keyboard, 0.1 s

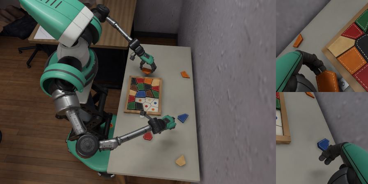R 156 1117 601, 5 100 5, 71 -7 70, 70, tips 15 4 124, 24 89 126, 7 89 126, -10 40 66, -21 39 59. L 68 1141 1072, -2 100 1, -96 -2 29, 61, tips 15 -5 125, 24 -81 126, 7 -82 126, -10 -40 59, -21 -40 53. Base. Camera 1196, 0 79 61, 100 0 0

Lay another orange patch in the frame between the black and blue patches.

R> d12 f6 s24 e4 x1 L> a5 r6 s26 q2 x14
